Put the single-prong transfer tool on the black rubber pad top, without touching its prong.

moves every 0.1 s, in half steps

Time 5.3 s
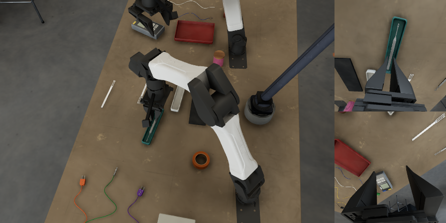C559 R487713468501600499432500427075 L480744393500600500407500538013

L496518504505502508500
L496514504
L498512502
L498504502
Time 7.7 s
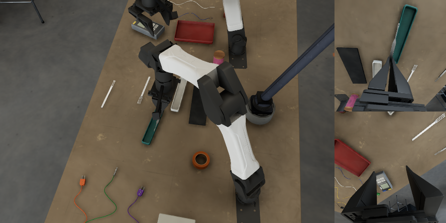C559 R487713468501600499432500427075 L489738398498600502406497535006

L604490538496490500500
L605494542498488500500
L603498550500488500500
L599504551500488500500
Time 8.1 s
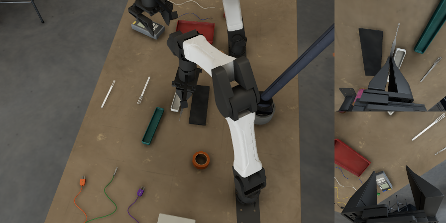C559 R487713468501600499432500427075 L509738408499600502404498528006

L591522543498490500500
L576542535496490500500
L550554521496490500500
L529558509496492500500
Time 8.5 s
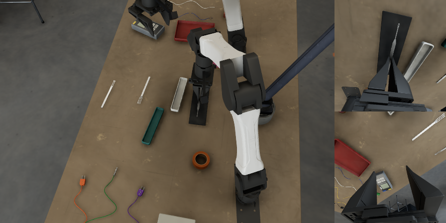C559 R487713468501600499432500427075 L522744414499600501402499521006

L514548503
L504536500
L502522498498500500500
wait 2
L502522498
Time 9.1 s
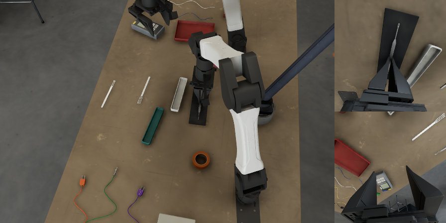C559 R487713468501600499432500427075 L523747414499600501402499520006

L502526498498500500510
L502526498498500500509
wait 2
L506520495
L506498497
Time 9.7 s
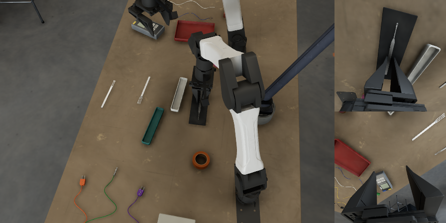C559 R487713468501600499432500427075 L522747414498600501402498520015

L506470501500500498515
L505430506
L503398514506500501540
L503392512508500501540
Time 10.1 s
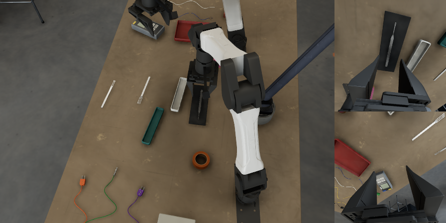C559 R487713468501600499432500427075 L522736415499600500402499520062

L504408504506500499524
L506440499
L508464501
hold
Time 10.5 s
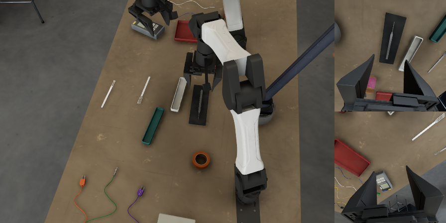C559 R487713468501600499432500427075 L522728414499600500402499520075

hold
hold
hold
L506484501
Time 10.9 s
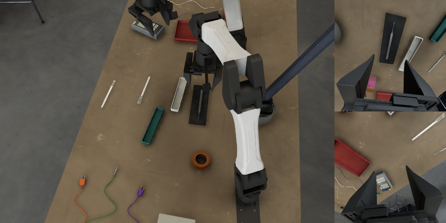C559 R487713468501600499432500427075 L522728414499600500402499520075

hold
hold
hold
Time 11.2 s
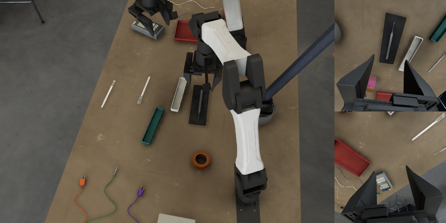C559 R487713468501600499432500427075 L522728414499600500402499520075

hold
hold
hold
hold
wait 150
done
